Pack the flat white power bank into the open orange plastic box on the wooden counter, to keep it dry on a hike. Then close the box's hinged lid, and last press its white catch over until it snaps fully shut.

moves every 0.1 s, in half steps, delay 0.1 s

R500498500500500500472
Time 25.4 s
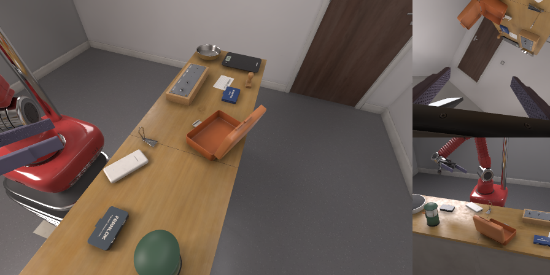C549 R424582323575507565437536569128

R501506506493494496500
R503518514483486489500
R508530521471476482500
R508542529462468474500
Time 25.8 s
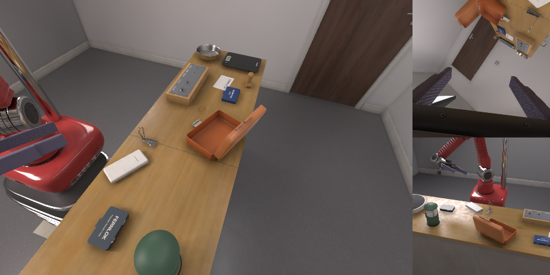C549 R424585325571509570435545561118

R509548531455464470500
R509548531453462470500
R508546529453460470500
R506544525451460469500
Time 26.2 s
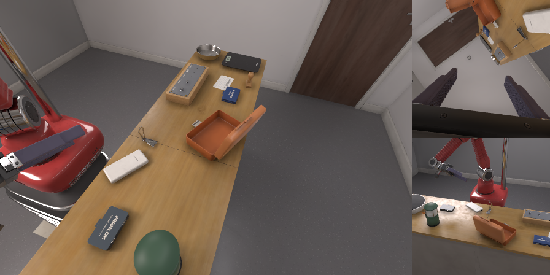C549 R426595332553520582436573523100

R505542522451460469500
R505540522452460467500
R506542520452460467500
R507542519451462469500
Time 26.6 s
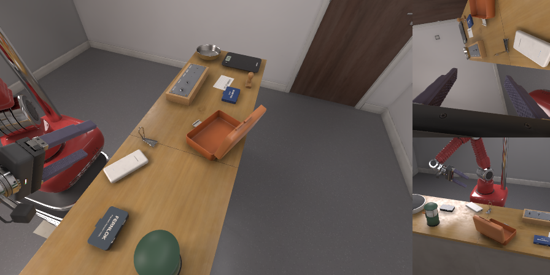C549 R428604336535539585456587478100

R507540516451462469500
R507540516451460469500
R509540515452460467500
R509540515452462467500
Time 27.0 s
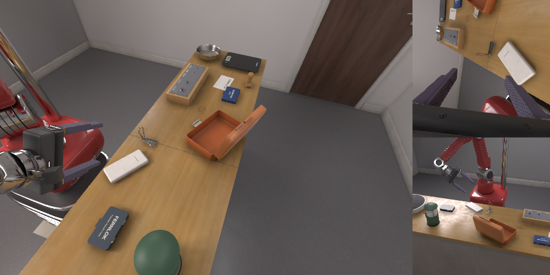C549 R429614340523562575488578439100

R510542514451462469500
R512542515451462469500
R515542514452460467500
R515544514452460467500
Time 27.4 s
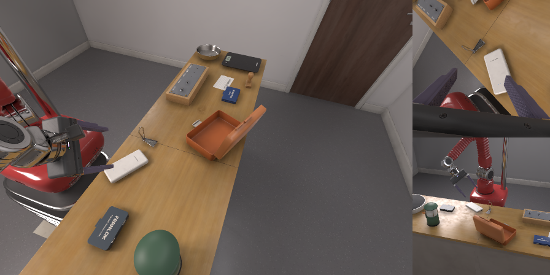C549 R432623343520580556526551418100

R517544515451462469500
R518544516453464470500
R517538515462470474500
R513530513472478480500
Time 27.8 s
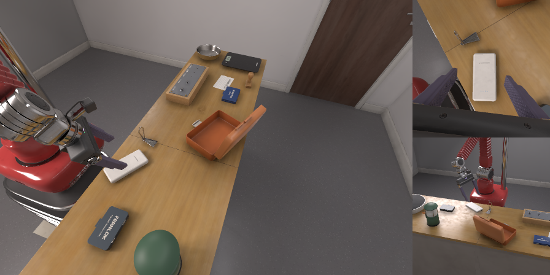C549 R436633346527590533557513419100

R509518508481486488500
hold
hold
hold
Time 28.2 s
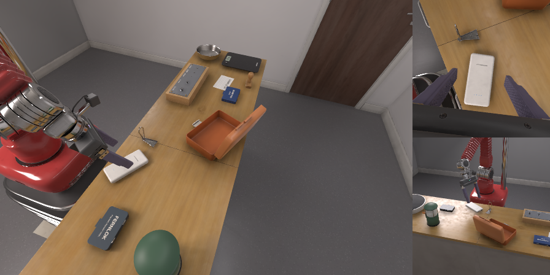C549 R437637348531592526565500424100

hold
hold
hold
hold
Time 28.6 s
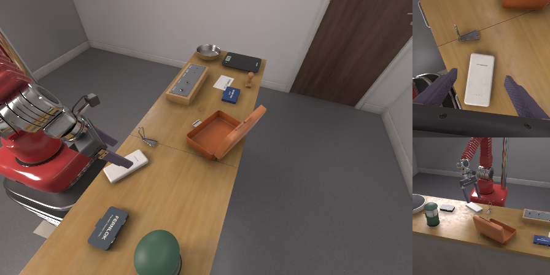C549 R437637348531591526564500423100

R495516497500500500494
R493536493
R494544494500498500500
R499538494
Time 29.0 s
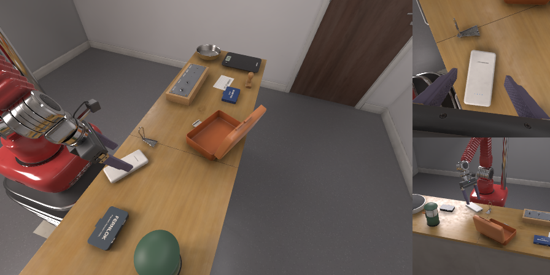C549 R436642347531591526565500424100

R500536500
R505534503
R507532504
R504528505
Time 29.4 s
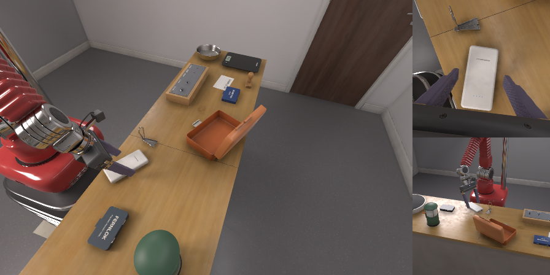C549 R437650347531591526565500424094

R502516504
hold
hold
R500496500500500500462
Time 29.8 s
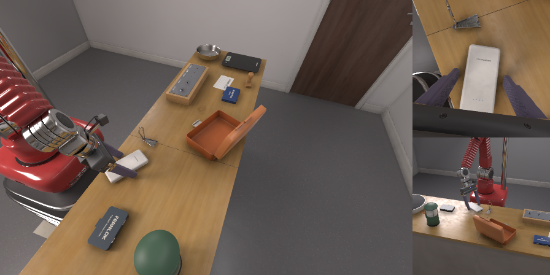C549 R437653348531591526565500424094

hold
hold
hold
hold
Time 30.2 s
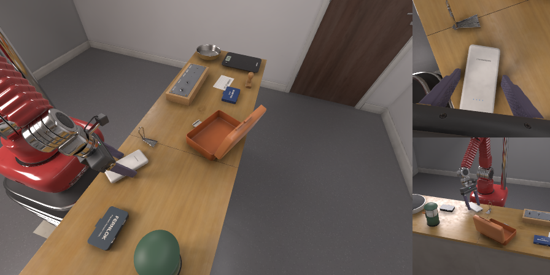C549 R437653348531591526565500424082

hold
hold
hold
hold
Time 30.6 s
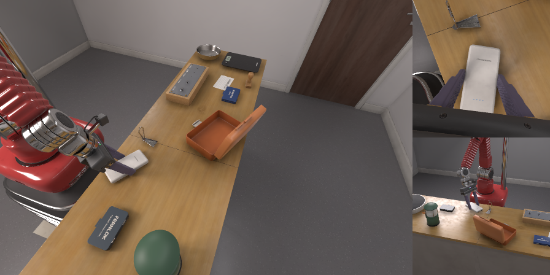C549 R438653348531591526565500424068

hold
R503474502
R510444506
R518414513
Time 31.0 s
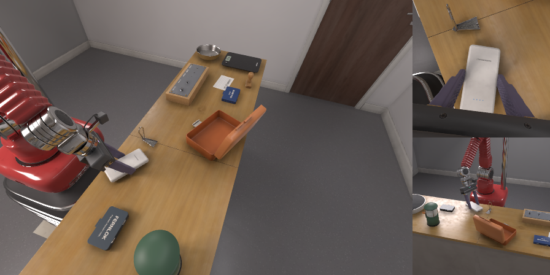C549 R438650348531591526565500424067

R529400521501498498500
R555410537501496498500
R581436551500494500500
R598466562502492501500
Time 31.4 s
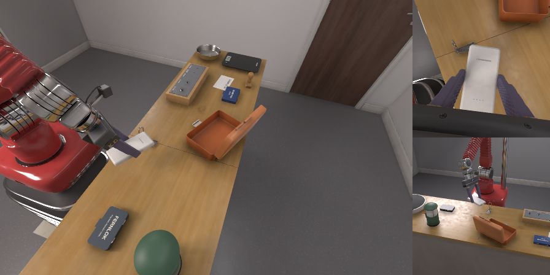C549 R447632354530592526566500425067

R603486565503492499500
R605496566501492498500
R606498564501494498500
R610502562502494497500
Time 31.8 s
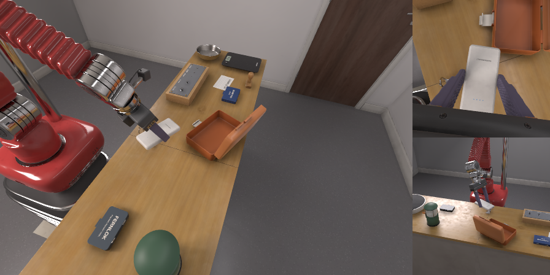C549 R469629367528592528571500429067

R612504558502494497500
R614508552501494498500
R614510548501496498500
R611512541501496498500
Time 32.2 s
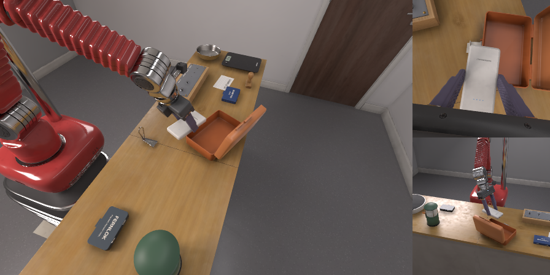C549 R493631379526592529574500432067

R604512537501496498500
R583510529
R558506520
R530500509
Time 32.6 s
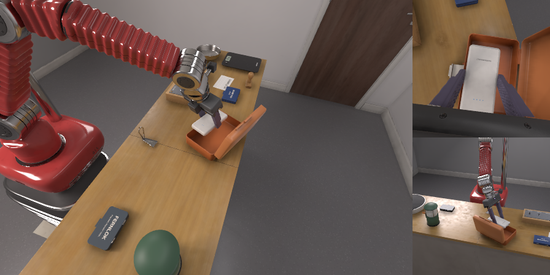C549 R512633387526592530575501434067

R511498502501498498500
R501496498
hold
hold
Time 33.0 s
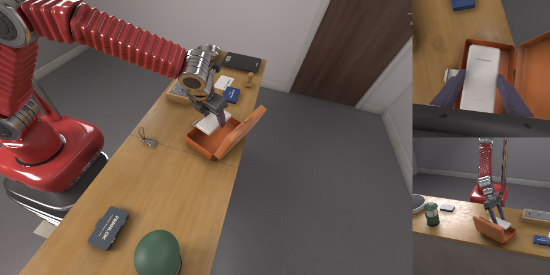C549 R515634387526592531576500435067

hold
R503512492
R506532487
R507548488
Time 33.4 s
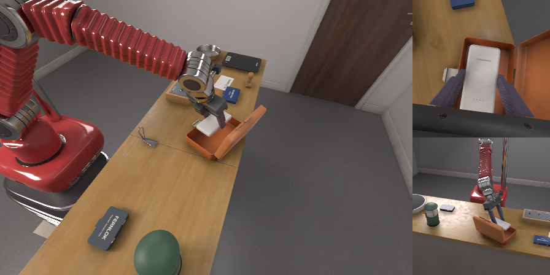C549 R515636386526592530576500435067

R505552492
R503548495
R501538498
R500528500
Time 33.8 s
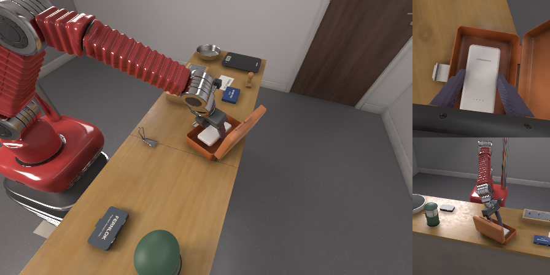C549 R517647385526592531576500435067

R498522499
R498512499
R500506500500500500512
hold
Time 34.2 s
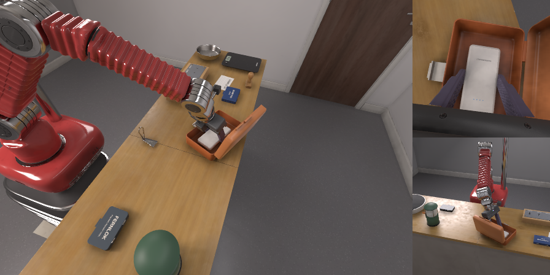C549 R517652384526592531576500435067

hold
hold
hold
hold
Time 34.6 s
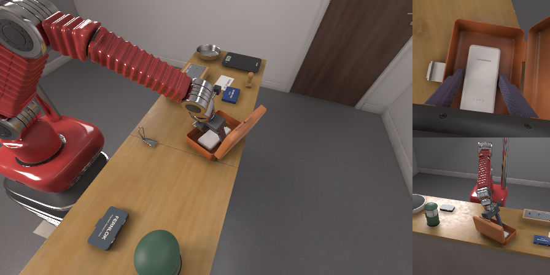C549 R517652384526592531576500435079

hold
hold
R497474501
R497448501498500499484
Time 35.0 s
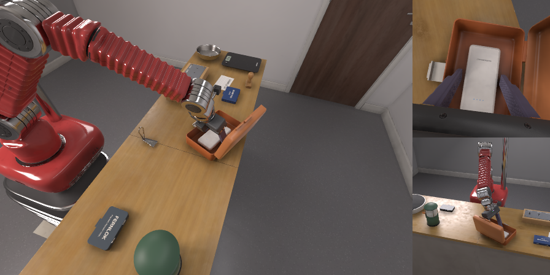C549 R517652384526592531576501435079

R500418500494500499500
R505402496488502500500
R517390487475504498500
R528390475462506497500
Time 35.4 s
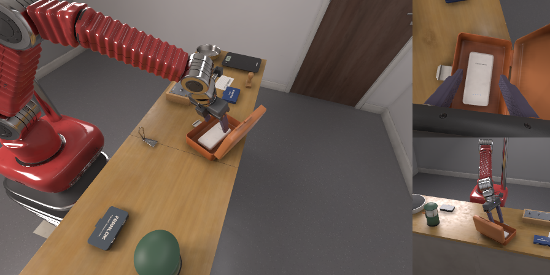C549 R517634384527593524575496434072

R535390470453508496500
R542394463451508495500
R553422453454506497500
R561454441460506496500
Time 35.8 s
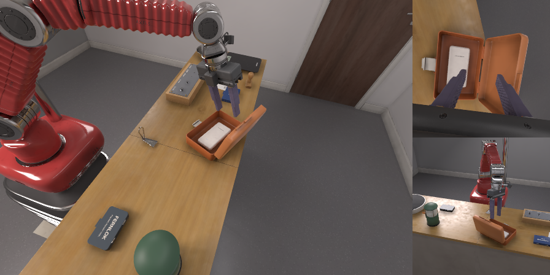C549 R526612377530595492571472436063

R555484447471504498500
R542498460482504498500
R524504477491502499500
hold
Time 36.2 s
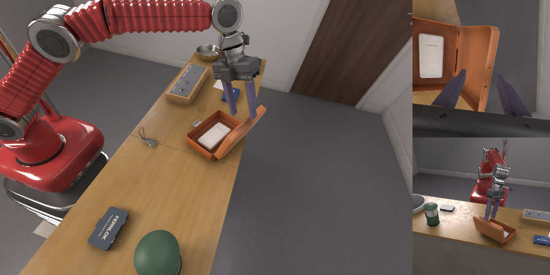C549 R536609367530592474569460440063

hold
hold
R510530492
R521562482
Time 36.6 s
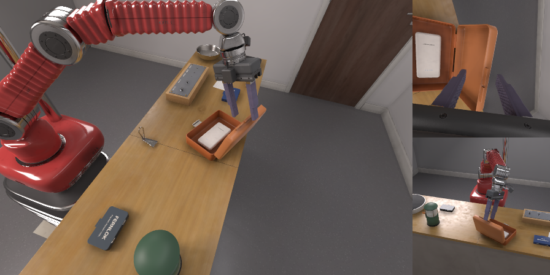C549 R537609366531591473569459440063

R525578475
R519562481
R499524502
R473482523499500497489
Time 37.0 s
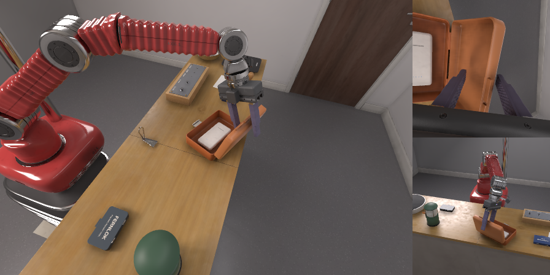C549 R541624362530591473569459440063

R452460543496500495500
R439464552494500494500
R432470559494500491500
R428482561494500491500
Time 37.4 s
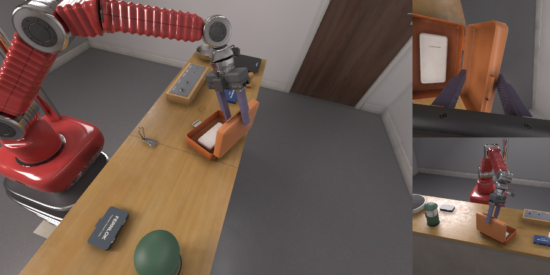C549 R531617371535589470567454442060

R430506560491500492500
R435530554491500492500
R443552549493500493500
R450562542493502493500
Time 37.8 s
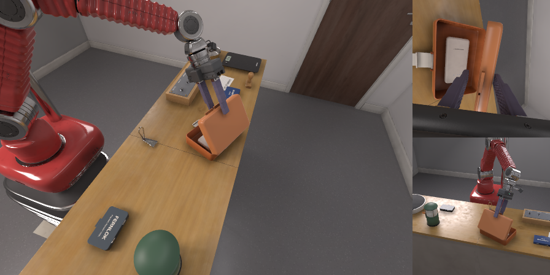C549 R517621383541584465564446445052

R461560532494502494500
R470550526496500495500
R477544521496500495500
R480538516498500496500
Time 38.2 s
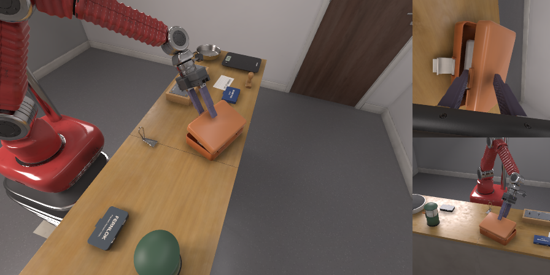C549 R509633390545580461561441447052

R489526510499500497500
R496514502498500499500
R499508502
R498508499
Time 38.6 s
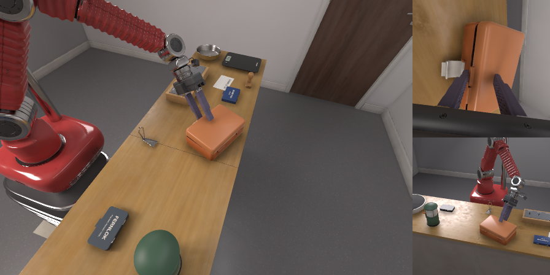C549 R507638392546579460560439448052

R500506500
R500504500
R500502500
hold
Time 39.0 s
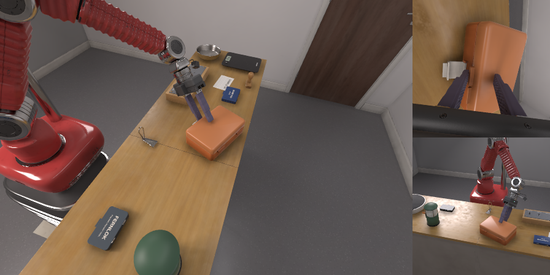C549 R507640392546579460560439448052

R498502499498500499500
hold
R499502502
hold
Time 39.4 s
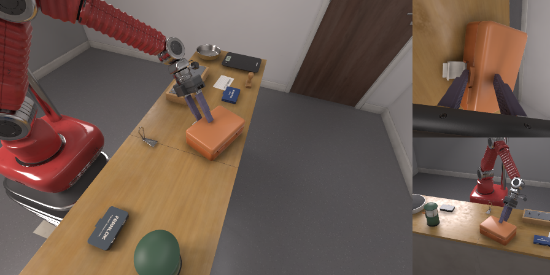C549 R507640392547578459559438449053

hold
R484482514502500501507
R469466528503502499500
R463464533513520491500
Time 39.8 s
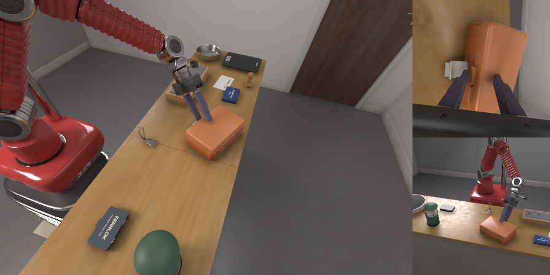C549 R505638394547578459559438448052

R466476528524540484500
R475492522529550480500
R482502514532554480500
R486510510533556478500
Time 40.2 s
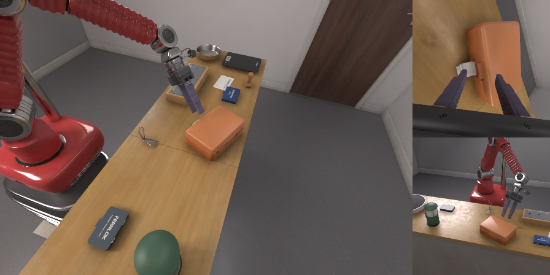C549 R499635399545580459533443425060

R490508508533556478500
R492512509533556478500
R493512507533556478500
R491512506531556477500
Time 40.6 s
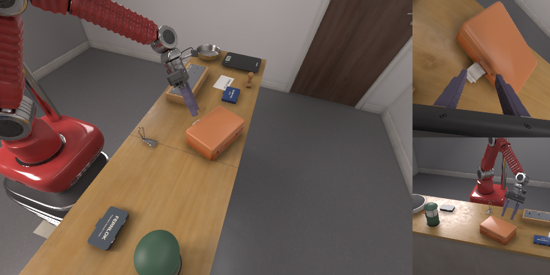C549 R497638401541582461490462408060

R491512506531554477500
R492512509531552477500
R495510508530550479500
R494508506524540484500
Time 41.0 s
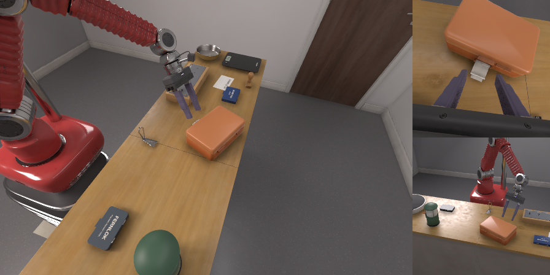C549 R495641403541584464449487415060

R495506504516528489500
R498502503509516494500
hold
hold
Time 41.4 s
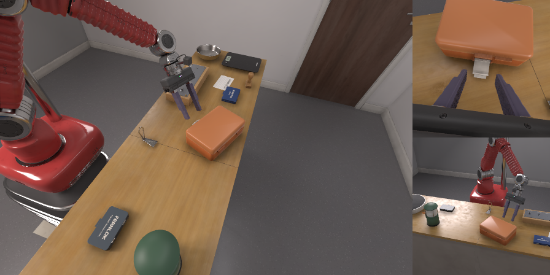C549 R494642403540585465434500425060

hold
R506514494500500500496
R514530490
R514534490
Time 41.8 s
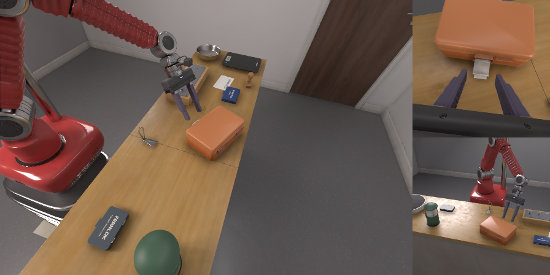C549 R495644403540585465434500425060

R510528492
R510526492
R508524491
R505512496
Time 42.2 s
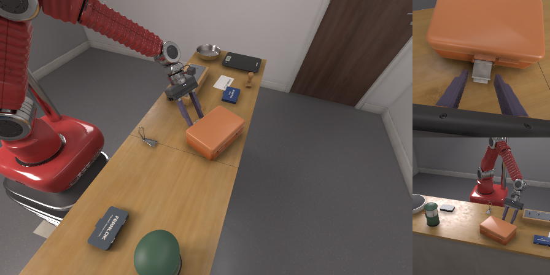C549 R498651401540585465434500425056

R501502498
hold
R498498499500500500479
hold
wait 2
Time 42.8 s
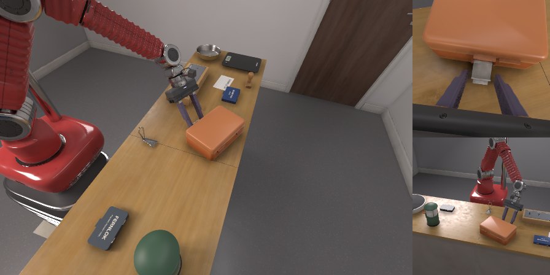C549 R498652400540585465434500425056

hold
hold
hold
hold
hold
